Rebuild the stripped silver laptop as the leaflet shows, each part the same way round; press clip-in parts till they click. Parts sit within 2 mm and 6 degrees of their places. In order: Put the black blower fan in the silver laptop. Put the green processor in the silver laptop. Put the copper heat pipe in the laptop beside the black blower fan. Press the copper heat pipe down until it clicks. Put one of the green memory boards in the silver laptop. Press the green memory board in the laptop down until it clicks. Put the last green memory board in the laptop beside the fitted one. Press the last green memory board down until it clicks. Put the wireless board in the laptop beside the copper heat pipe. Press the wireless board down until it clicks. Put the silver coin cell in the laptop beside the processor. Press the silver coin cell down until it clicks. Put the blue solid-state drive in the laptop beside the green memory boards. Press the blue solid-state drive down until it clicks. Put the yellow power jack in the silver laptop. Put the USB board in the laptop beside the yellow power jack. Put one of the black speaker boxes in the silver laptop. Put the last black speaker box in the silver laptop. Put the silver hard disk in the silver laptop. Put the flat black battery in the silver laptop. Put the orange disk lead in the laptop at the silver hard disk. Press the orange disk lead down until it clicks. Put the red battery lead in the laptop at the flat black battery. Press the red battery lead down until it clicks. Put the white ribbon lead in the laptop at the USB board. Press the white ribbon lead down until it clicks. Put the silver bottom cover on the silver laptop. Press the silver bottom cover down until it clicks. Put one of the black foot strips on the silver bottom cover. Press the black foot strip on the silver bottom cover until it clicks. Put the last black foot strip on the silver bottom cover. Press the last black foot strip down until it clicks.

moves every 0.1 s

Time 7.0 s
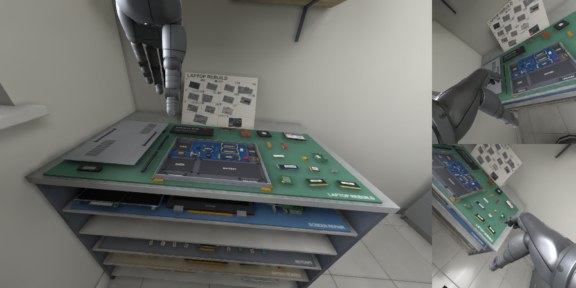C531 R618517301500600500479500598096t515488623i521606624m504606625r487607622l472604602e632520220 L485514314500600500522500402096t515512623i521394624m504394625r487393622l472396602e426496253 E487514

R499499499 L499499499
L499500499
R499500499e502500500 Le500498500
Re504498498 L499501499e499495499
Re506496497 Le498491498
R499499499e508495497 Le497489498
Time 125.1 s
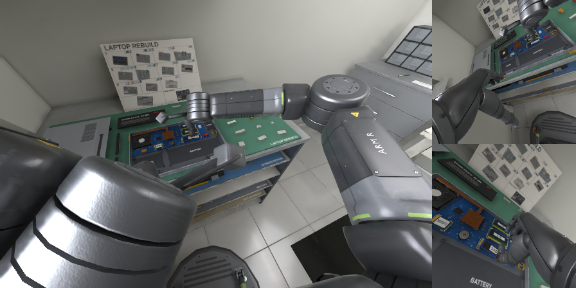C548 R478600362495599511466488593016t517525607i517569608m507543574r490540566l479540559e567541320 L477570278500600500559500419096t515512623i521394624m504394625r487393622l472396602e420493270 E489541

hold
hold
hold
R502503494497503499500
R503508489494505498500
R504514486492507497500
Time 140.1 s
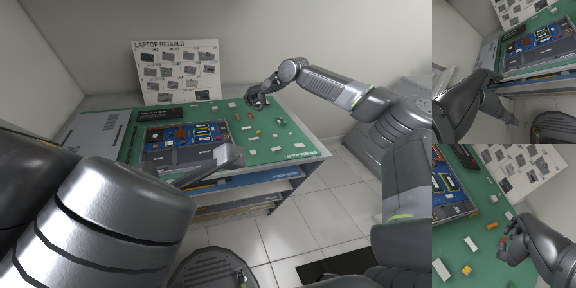C548 R547593389500600500433500574009t517530606i518564608m506543574r490540566l479539560e604546306 L477571278500600500559500419096t515512623i521394624m504394625r487393622l472396602e420493270 E489541

R506503478500457500500
R506504477500456500500e494510505
R505503477500455500500e489507507
R505503476500455500500e485505510
R505505476500455500500e482505511
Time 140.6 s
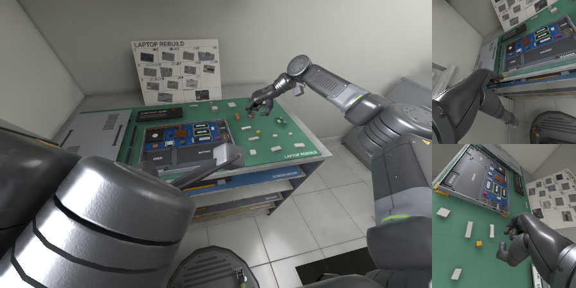C548 R550595379500600500401500516009t517530606i518564608m506543574r490540566l479539560e601551308 L476571278500600500559500419096t515512623i521394624m504394625r487393622l472396602e420493270 E489541

R506508478500458500500e481505511
R505513480500461500500e480506511
R503518486500473500500
R501520492500486499500
R501514496500495499500
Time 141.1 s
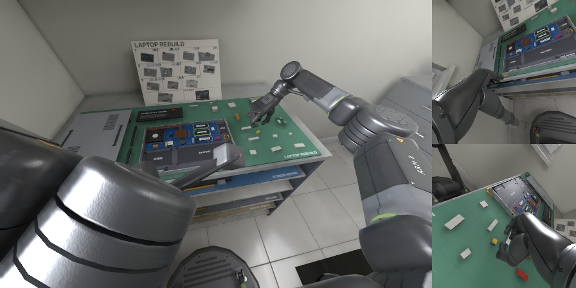C548 R552603370499600500410499456009t517530606i518564608m506543574r490540566l479539560e594554311 L476571278500600500559500419096t515512623i521394624m504394625r487393622l472396602e420493270 E489541

hold
R499499499
hold
hold
R499491499500501500500
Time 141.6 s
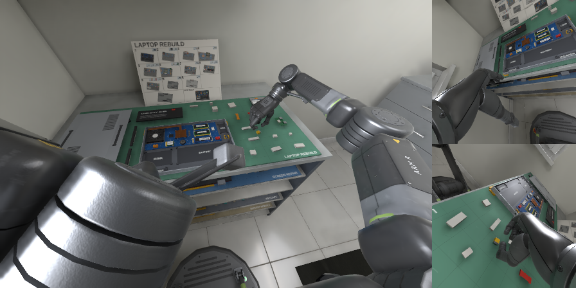C548 R552604370500600500411500455009t517530606i518564608m506543574r490540566l479539560e594555312 L476571278500600500559500419096t515512623i521394624m504394625r487393622l472396602e420493270 E489541

R500484499500504500500
R500480499500513500500
R501483498500524500500
R502489498500533500500e534495479
R502494499500537500500
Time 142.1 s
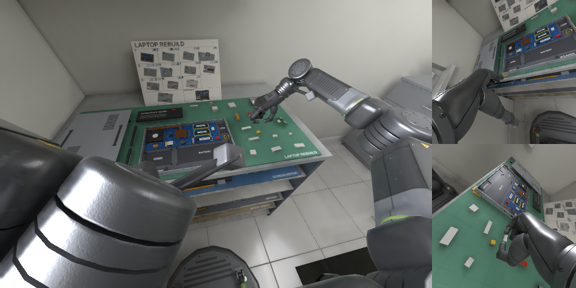C548 R553597370500600500401500489009t517530606i518564608m506543574r490540566l479539560e603553306 L477571278500600500559500419096t515512623i521394624m504394625r487393622l472396602e420493270 E489541

R501497499500539500500
R500498499500540500500
R501499498500541500500
R501498498500540501500e522492478
R501498498500540501500
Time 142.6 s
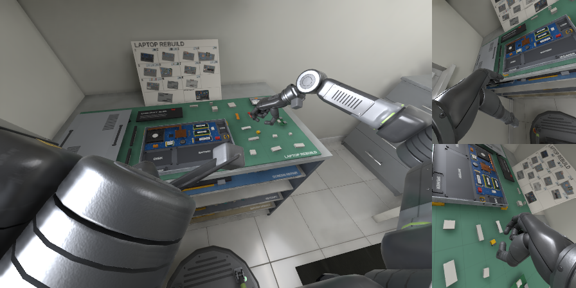C548 R554597370500600500416500555009t517530606i518564608m506543574r490540566l479539560e616550295 L476571278500600500559500419096t515512623i521394624m504394625r487393622l472396602e420493270 E489541

R501499499500539500500
R501505499500537500500
R500510499500533500500
R500515499500523500500
R500517499500512500500
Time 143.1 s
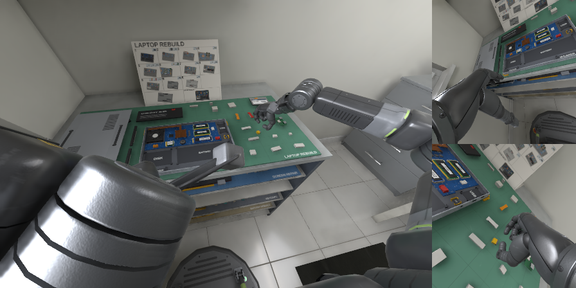C548 R554602370500600500455500589009t517530606i518564608m506543574r490540566l479539560e619549291 L476571278500600500559500419096t515512623i521394624m504394625r487393622l472396602e420493270 E489541

R500512499
R499504499
hold
hold
hold
R499507499501500500500
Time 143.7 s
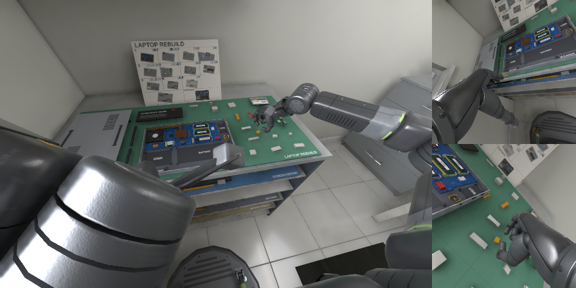C548 R554604370500600500456500590009t517530606i518564608m506543574r490540566l479539560e619550292 L476571278500600500559500419096t515512623i521394624m504394625r487393622l472396602e420493270 E489541

R499514500e500502500
R500518500e499502501
R499514500
R499509499
hold
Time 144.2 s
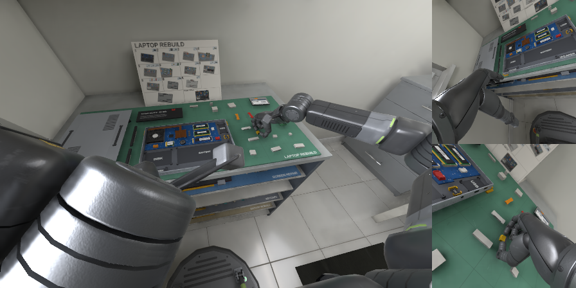C548 R554612370500600500456500590009t517530606i518564608m506543574r490540566l479539560e619551292 L476571278500600500559500419096t515512623i521394624m504394625r487393622l472396602e420493270 E489541

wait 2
Rt500504501i500495500
hold
Rt500504500i500495500
Rt500503500i501495500
Rt500498499i500498499
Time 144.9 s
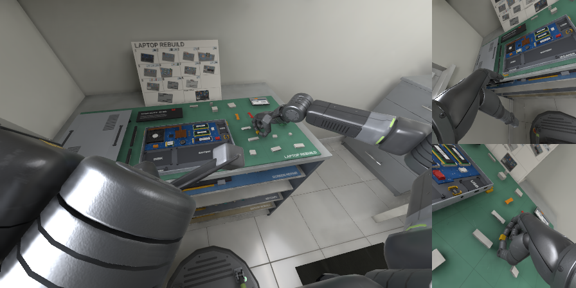C548 R554612370500600500456500590003t517533607i518560609m506543574r490540566l479539560e619551292 L476571278500600500559500419096t515512623i521394624m504394625r487393622l472396602e420493270 E489541

Rt501500498i501497497m500500498r500500498l500500498
Rt501502498i501497497m500500497r500500497
Rt500504499i500497499m500500497l501500497
Rm500500497r500500497
Ri500496499m500500497r500500497l501501498
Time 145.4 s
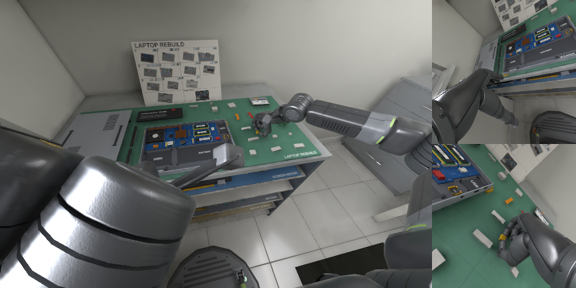C548 R554612370500600500456500590003t518533606i518559608m506543571r490540563l479539557e619551292 L476571278500600500559500419096t515512623i521394624m504394625r487393622l472396602e420493270 E489541

Rt500504498m500500497r500500497l500500498
R499497499i501495498m500500497r500500497l500500498
R499491499
R498484498500501500500t500503499m500500497r500501498l500501498
R489476496500503500500
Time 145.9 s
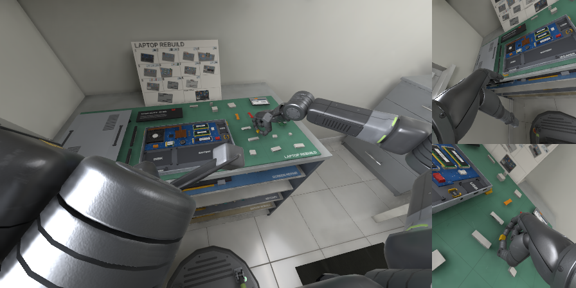C548 R554609370500600500456500590002t518533606i518558608m506543566r491540559l479540554e619551292 L476571278500600500559500419096t515512623i521394624m504394625r487393622l472396602e420493270 E489541

R477472493500505500500
R461476489500507500500m500501499r499501499l500501499
R451486486500509500500
R445493484500511500500e469492528
R445497484500511499500
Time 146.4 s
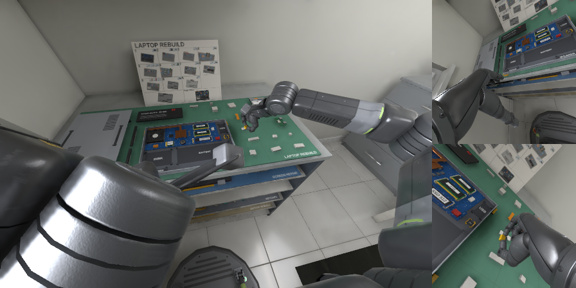C548 R535600365500600500468500595003t518533606i518558608m506544564r490541558l478541552e611547300 L476571278500600500559500419096t515512623i521394624m504394625r487393622l472396602e420493270 E489541

R449502485500510500500
R457507487500509500500
R472513491
R486514495500503500500
R496510498
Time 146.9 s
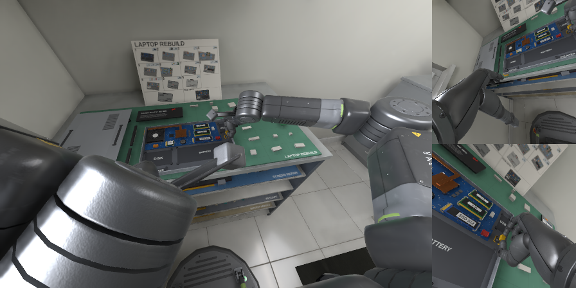C548 R518604360500600500480500598003t518533606i518558608m506544564r490541558l478541552e598548310 L477570278500600500559500419096t515512623i521394624m504394625r487393622l472396602e420493270 E489541

hold
hold
hold
R500500500
R500501500
R500503500
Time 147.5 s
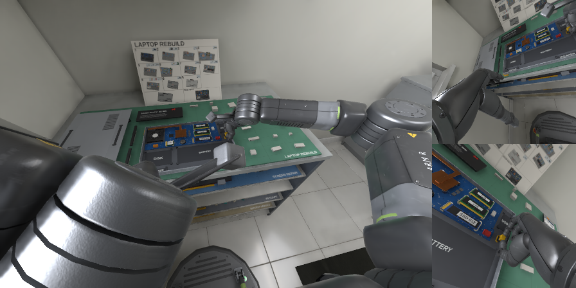C548 R518606360500600500481500598003t518533606i518558608m506544564r490541558l478541552e597549310 L477570278500600500559500419096t515512623i521394624m504394625r487393622l472396602e420493270 E489541

R500505500
R500505499
R499504499
R499502499
R499502499
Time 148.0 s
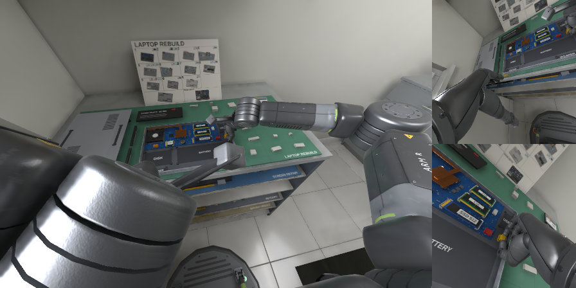C548 R518609361500600500481500598003t518533606i518558608m506544564r490541558l478541552e597550310 L477570278500600500559500419096t515512623i521394624m504394625r487393622l472396602e420493270 E489541

hold
hold
R500501499t500502500i500498499
Rt500500501i500499500e499497500
R500500499t500499500i500501500
R500499499t500498500i500502500
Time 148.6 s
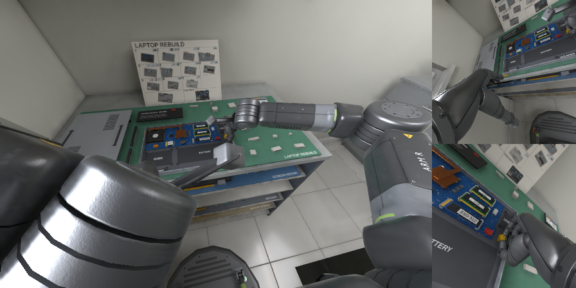C548 R518609361500600500481500598004t517533607i518559608m506544564r490541558l478541552e597550310 L477571278500600500559500419096t515512623i521394624m504394625r487393622l472396602e420493270 E489541

R500496499t500497501i500503500
R500491499t500496501i500503500
R499485499t500497500i499505500m500500501r500500501l500500501
R499482499t500499499m500499505r500500503
R499483499i499502500m500499507r500500504l501497503
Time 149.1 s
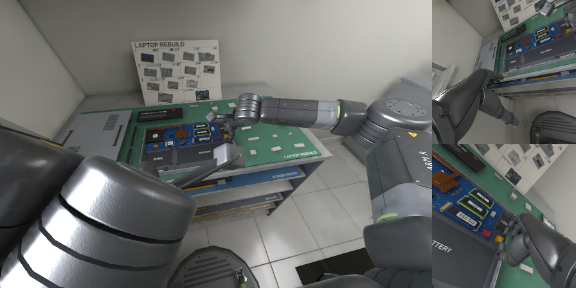C548 R518606361500600500481500598010t517529607i518564608m506544565r490541558l478542553e597548310 L477571278500600500559500419096t515512623i521394624m504394625r487393622l472396602e420493270 E489541

R500488499t500501500m500500506l501498504
R500493499m500500505r500500502l500499502
Rm500500502r500500502l500500502
Rm500500502r500500502l500500502
Rr500500502
Rr500500502l500500502
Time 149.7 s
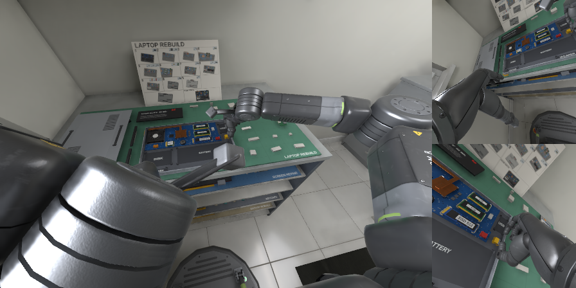C548 R518602361500600500481500598010t518530607i517565608m506543573r490541563l478539557e597547310 L477571278500600500559500419096t515512623i521394624m504394625r487393622l472396602e420493270 E489541

R501496500t500498500i500501500
R505490501r500499501
R515486505r500499501l501500501
R529487511500499500500
R541492517m500500501e527497482
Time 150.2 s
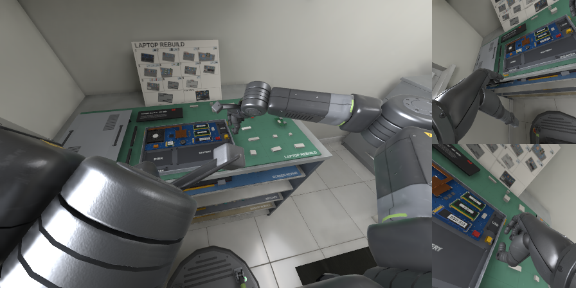C548 R524598363500600500480500598012t517528607i517566608m506543574r490540566l479539559e602546307 L477571278500600500559500419096t515512623i521394624m504394625r487393622l472396602e420493270 E489541

R550496521500498500500e529499479
R554498522500498500500e527502479
R555498523500498500500e525504479
R554499522500498500500e521504481
R554498522501498500500e517503484
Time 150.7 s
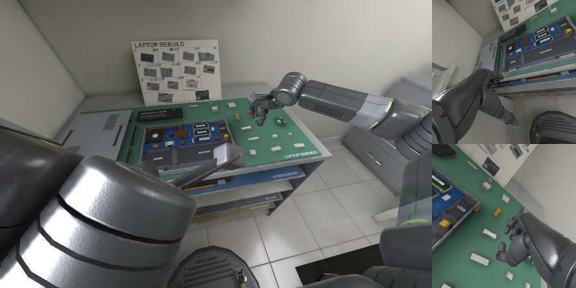C548 R550597374500600500477500597012t518528607i517566608m506543574r490540566l479539560e614546297 L476571278500600500559500419096t515512623i521394624m504394625r487393622l472396602e420493270 E489541

R554499522501498500500e514503486
R554499522500498500500
R552501521500498500500
R547506519500498499500
R537511515
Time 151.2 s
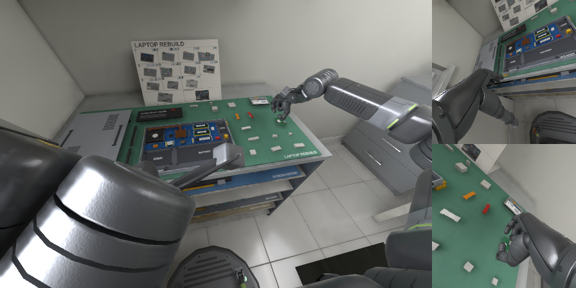C548 R574598384499600499474500597012t518528607i517566608m506543574r490540566l479539560e619548292 L476571278500600500559500419096t515512623i521394624m504394625r487393622l472396602e420493270 E489541

R521515509501499499500
R508514503
R502508500
hold
hold
hold
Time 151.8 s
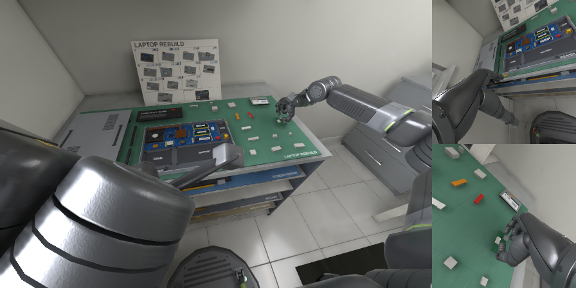C548 R583604388500600500473500596012t518528607i517566608m506543574r490540566l479539560e619551292 L476571278500600500559500419096t515512623i521394624m504394625r487393622l472396602e420493270 E489541

R499505499500502501500
R499512499500503501500
R499516499
R499512499500501500500
R499506499
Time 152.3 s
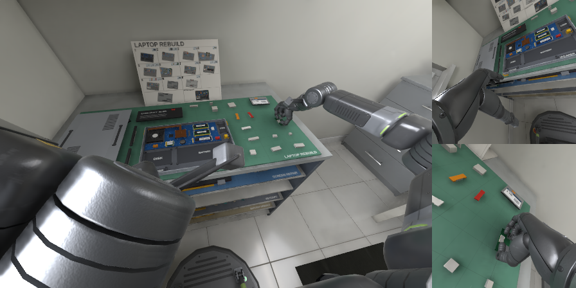C548 R582609388499600500476500597012t518528607i517566608m506543574r490540566l479539560e618552292 L476571278500600500559500419096t515512623i521394624m504394625r487393622l472396602e420493270 E489541

hold
hold
Ri500501500
Rt500505500i501495500
R500500499
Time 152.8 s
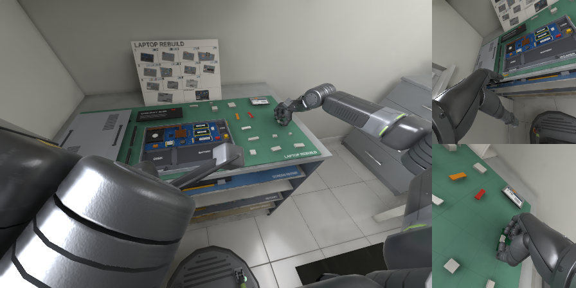C548 R582610388499600500476500597009t518530607i518564608m506543574r490540566l479539560e618553292 L476571278500600500559500419096t515512623i521394624m504394625r487393622l472396602e420493270 E489541

hold
Rt500498500i500495500
Ri500495500
Rt500499499i500500499
Rt500504498i500500499m500500498r500500499l500500499
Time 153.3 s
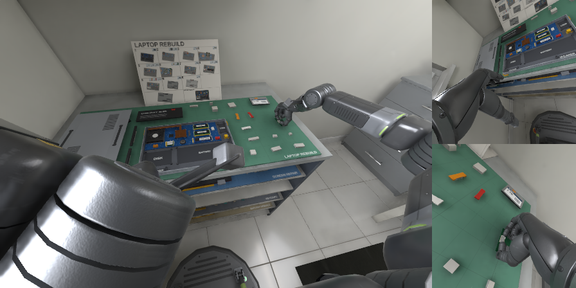C548 R583610388499600500476500597007t518529606i518559607m506543574r490540566l479539560e618553292 L476571278500600500559500419096t515512623i521394624m504394625r487393622l472396602e420493270 E489541

Rt500506498i500499499m500500497r500500497l500500497
Rt500504498m500500497l501500497
R499499499t501504499i501495499m500500497r500500497
Rm500500497r500500497l501501498
Rt500503498m500500497l500500498
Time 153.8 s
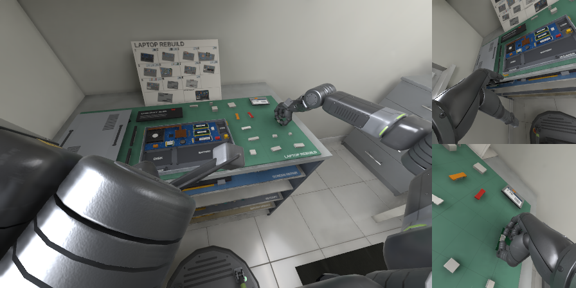C548 R583610388499600500476500597005t518532607i518560608m506543570r490540562l479539556e618553292 L476571278500600500559500419096t515512623i521394624m504394625r487393622l472396602e420493270 E489541

Rm500500497r500500497l500500498
R499499499m500500497r500501497l500500498
R499493499
R496485499m500500497r500501497l500501498e500492500
R486478497
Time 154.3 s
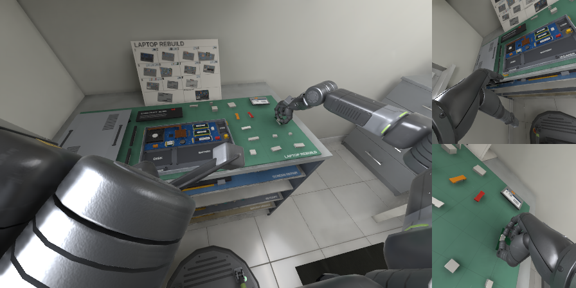C548 R582608388499600500476500597005t518532606i519561608m506543566r490541558l479540553e618552292 L476571278500600500559500419096t515512623i521394624m504394625r487393622l472396602e420493270 E489541

R473476493500501499500
R459482490500502499500i501495497m500501498r500501499l500501499
R450489489500502500500
R445494488500502500500
R444496488500502500500i500495497m500501500r499501499e483494516
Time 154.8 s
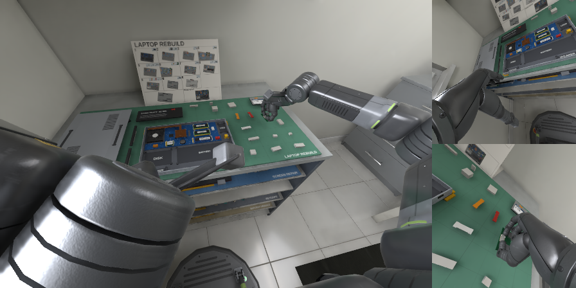C548 R560601383500600500479500598006t518532606i519561608m506544563r490542556l478541551e615548296 L476570278500600500559500419096t515512623i521394624m504394625r487393622l472396602e420493270 E489541

R444497488500502500500e480494518
R444497487500502500500e477495519
R444497487500502500500e474497520
R443497487500502500500e470495521
R445498488500502500500
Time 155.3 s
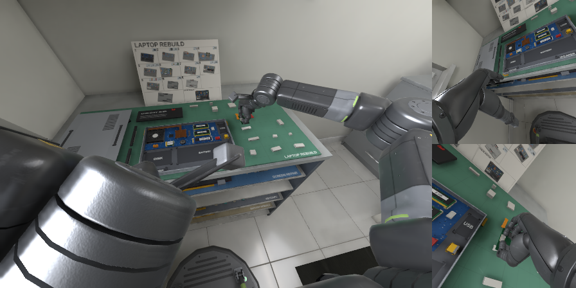C548 R535600378500600500482500598006t518532606i518561608m506545563r489543556l478541551e602546306 L476571278500600500559500419096t515512623i521394624m504394625r487393622l472396602e420493270 E489541

R446498488500502500500
R450503489
R457508490500501500500
R473512493
R487514496
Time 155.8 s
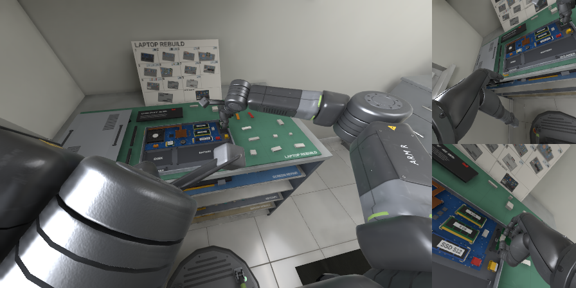C548 R512604374500600500484500599006t518532606i518561608m506545563r489543556l478541551e588547314 L477571278500600500559500419096t515512623i521394624m504394625r487393622l472396602e421493270 E489541

R497510498e496502502
hold
hold
hold
hold
R500500500501499500500
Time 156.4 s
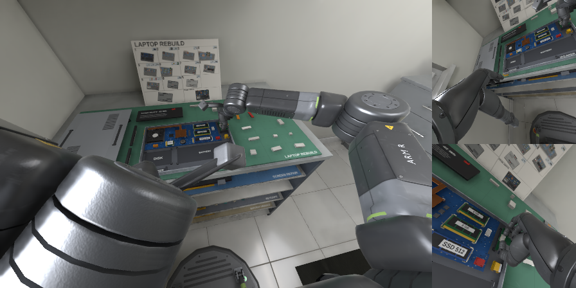C548 R512605374500600500484500599006t518532606i518561608m506545563r489543556l478541551e587547315 L477570278500600500559500419096t515512623i521394624m504394625r487393622l472396602e420493269 E489541

R500502500
R500503499
R499503499500499500500
R499503499
R499503499
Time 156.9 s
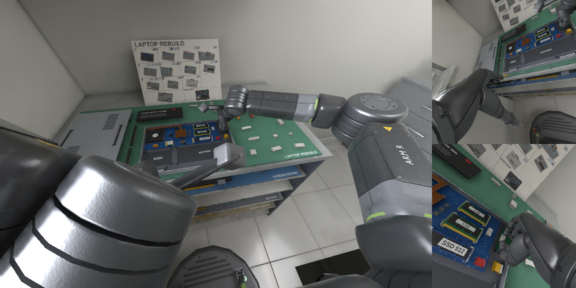C548 R512607374500600500483500598006t518532606i518561608m506545563r489543556l478541551e587548315 L477570278500600500559500419096t515512623i521394624m504394625r487393622l472396602e420493269 E489541

R500503499
R500502499
R500501499
Rt499502499i501494497
hold
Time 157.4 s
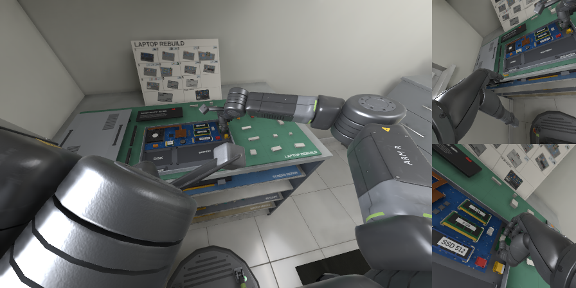C548 R512609374500600500483500598006t518532607i518561608m506545563r489543556l478541551e587549315 L477570278500600500559500419096t515512623i521394624m504394625r487393622l472396602e420493269 E489541

hold
Ri501496498
R500500499t500501499i500499499
R500499499t500499500i500501500
R500497499t500498500i500502500
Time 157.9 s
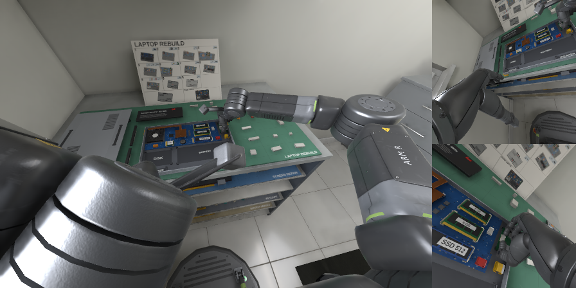C548 R512609374500600500483500598007t518532606i518561608m506545563r489543556l478541551e587549315 L477570278500600500559500419096t515512623i521394624m504394625r487393622l472396602e420493269 E489541

R499493499t500497500i500502500
R499489499t500496500i499505500m500499504r500498502l500499502
R499483499m500498507r500498506l500499503
R500478499m500498508r500500505
R500479499i500501500m500500506r500500503l501499505
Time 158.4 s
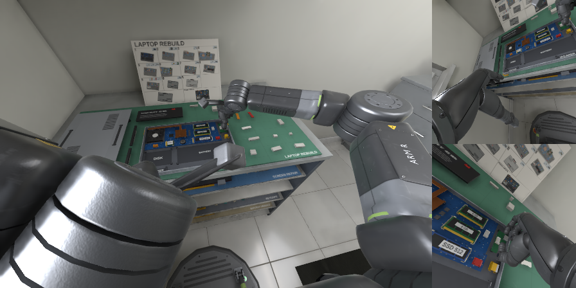C548 R512602374500600501483499598013t518527606i517566608m506543571r490541561l478540554e588547314 L477570278500600500559500419096t515512623i521394624m504394625r487393622l472396602e420493269 E489541

R500484499m500501504r500500502
R499491499r500500502l501499504
R499495499m500500502r500500502
Rr500500502
Rr500500502l500500501
hold
Rr500500501 B501501504
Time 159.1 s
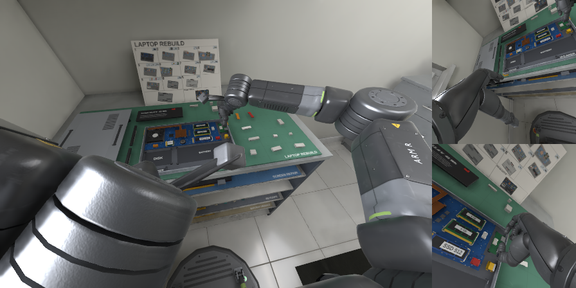C548 R512599374500600500483500598013t518527606i517566608m506543574r490541565l478539559e588545314 L477570278500600500559500419096t515512623i521394624m504394625r487393622l472396602e420493269 E489541

Rr500499501 B504504515
B509507530
B514511545
R497500501500500499500 B517515557
B519518566
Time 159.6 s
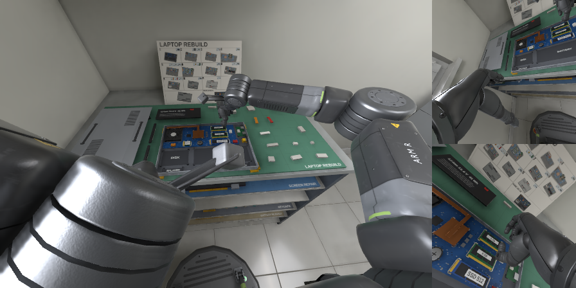C548 R511599374500600500483500598013t518527606i517566608m506543574r490540566l478539560e587545315 L476570278500600500559500419096t515512623i521394624m504394625r487393622l472396602e419493270 E489541

B521519570
B521518571
B519517567
B517516561
B514513549
